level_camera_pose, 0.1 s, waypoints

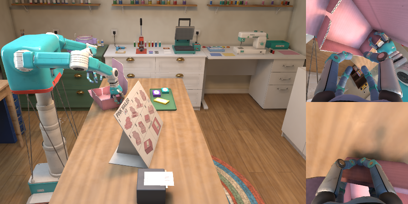R -222 731 1523, 17 98 10, -95 14 28, 18, tips 0 -10 123, 9 0 123, 0 22 122, -22 0 122. L -390 623 1638, 37 76 -54, 91 -17 39, 42, tips 0 30 123, 24 0 123, 0 -25 123, -24 0 123. Base. Camera 773, 0 43 90, 100 -1 0
R444683631517598510405514528018t500500500i500500500m500500500r500500500 L403656659537576446591483539042t500500500i500500500m500500500r500500500 B500500500

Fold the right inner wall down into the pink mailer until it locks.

R444683631517598509405514528028t500489499i512500499m500509500r491500500 L400655663532578446589494545044i503500500m500498500r496500500
